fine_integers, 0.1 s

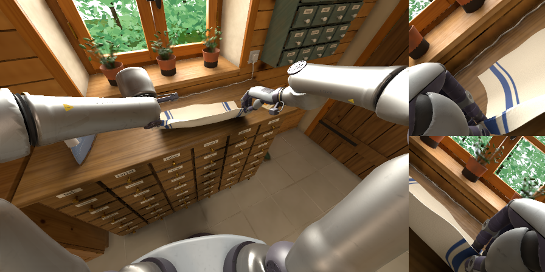R 539 -263 1049, 31 16 -94, 83 44 35, 0, tips 19 50 136, 24 64 136, 6 56 138, -12 57 134. L 507 119 1049, 0 0 -100, -97 -24 0, 0, tips 16 -44 137, 23 -58 139, 6 -57 138, -12 -53 133. Camera 48 -10 1443, 67 -9 -74, -13 -99 0
53933,-26285,104916,15132,25042,4452,0,1863,5041,13627,2364,6442,13640,550,5600,13836,-1228,5671,13356,50700,11925,104855,-24768,19322,-87,0,1638,-4437,13668,2296,-5796,13884,550,-5706,13806,-1194,-5290,13344

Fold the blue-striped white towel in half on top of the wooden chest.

54246,-26375,109945,15846,24891,3851,0,2112,8349,11809,2285,4871,12999,550,4395,13147,-1193,5738,13356,49727,11620,109322,-24878,19178,-82,0,2160,-7989,11845,2099,-3426,12770,550,-4533,13137,-1197,-5345,13410
